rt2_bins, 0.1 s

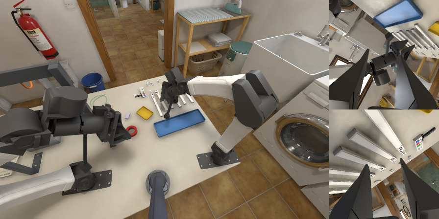R 397 -95 76, 60 26 -76, 8 92 38, 47. L 140 89 228, 28 -75 -60, 77 55 -33, 45. Camera -86 -13 638, 60 -10 -79, -17 -99 0

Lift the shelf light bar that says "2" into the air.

0 131 131 126 120 125 134 95 132 117 126 125 138 138 103
